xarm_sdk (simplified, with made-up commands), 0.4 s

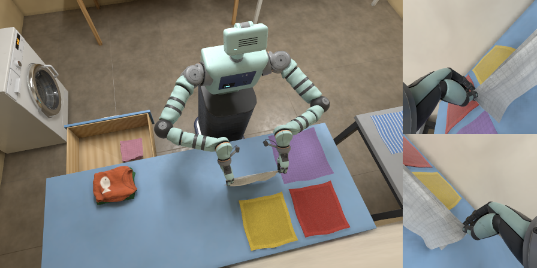R 580 -157 956, 16 0 -99, 99 -1 16, 0, tips 13 38 102, 19 46 105, 4 43 103. L 580 112 957, 16 0 -99, -99 0 -16, 0, tips 15 -38 102, 17 -49 105, 3 -42 102. Base. Camera 846 -362 2147, -42 10 -90, 22 98 0
right.set_servo_cartesian([580.0, -156.8, 956.5, 171.0, -0.3, 89.7])
right.set_gripper_position(0)
right.move_thumb(13.2, 38.2, 102.4)
right.move_index(18.5, 46.2, 104.9)
right.move_middle(3.5, 42.7, 103.2)
left.set_servo_cartesian([579.9, 112.1, 956.9, -170.9, 0.1, -90.2])
left.set_gripper_position(0)
left.move_thumb(15.3, -37.7, 102.1)
left.move_index(16.8, -48.8, 105.2)
left.move_middle(3.3, -42.4, 102.4)
base.move(0.0, 0.0, 0.0)

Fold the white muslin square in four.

right.set_servo_cartesian([557.1, -157.5, 930.8, 168.9, -0.3, 89.8])
right.move_thumb(16.6, 63.5, 87.5)
right.move_index(16.2, 26.1, 94.6)
right.move_middle(4.1, 35.8, 99.3)
left.set_servo_cartesian([557.2, 113.0, 931.0, -169.1, 0.1, -89.9])
left.move_thumb(17.4, -62.5, 87.3)
left.move_index(16.6, -27.0, 94.6)
left.move_middle(3.6, -38.8, 100.2)
base.move(0.1, 0.1, 0.0)
